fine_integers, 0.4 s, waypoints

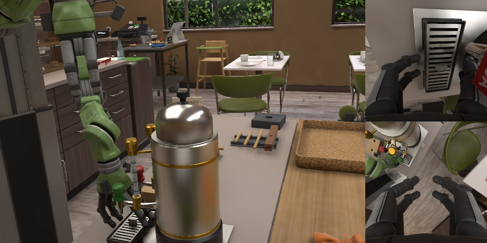R 636 -108 1201, 3 4 -100, 86 -51 1, 26, tips 18 -21 147, 18 21 147, -18 21 147, -18 -21 147. L 467 45 778, 13 5 -99, 91 40 14, 87, tips 18 83 143, 18 -20 146, -18 -20 146, -18 82 143. Base. Camera 1244 -449 1331, -69 66 -29, 70 71 -5
63574,-10821,120082,-27157,-15418,-728,2564,1804,-2059,14695,1842,2105,14666,-1842,2102,14674,-1842,-2120,14683,46687,4544,77780,16719,25574,1740,8695,1821,8337,14321,1842,-1958,14606,-1842,-1990,14636,-1842,8168,14276,0,0,0

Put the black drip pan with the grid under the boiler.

63550,-10828,120095,-27163,-15421,-725,2574,1799,-2063,14691,1842,2115,14661,-1842,2112,14669,-1842,-2131,14678,40213,1539,79553,16744,25584,1744,8679,1821,8370,14290,1842,-1898,14562,-1842,-1976,14642,-1842,8157,14236,5,-17,-3
